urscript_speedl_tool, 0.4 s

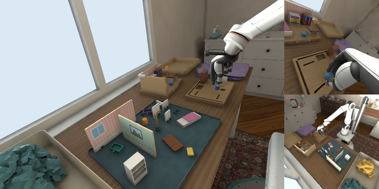R 367 392 760, 0 100 -2, 13 2 99, 18, tips 22 47 177, 33 84 178, 9 88 179, -15 61 80, -31 60 72. Base. Camera 486, -7 47 88, 99 14 0

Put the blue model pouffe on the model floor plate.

speedl(in_tool([-0.111, 0.091, 0.046, 0.00, 0.00, 0.00]), a=5)
rq_move(249)
set_thumb([0.000, 0.000, 0.000])
set_index([0.000, 0.000, 0.000])
set_middle([0.000, 0.000, 0.000])
set_ring([0.000, 0.000, 0.000])
set_little([0.000, 0.000, 0.000])
set_base([0.000, 0.000, 0.000])
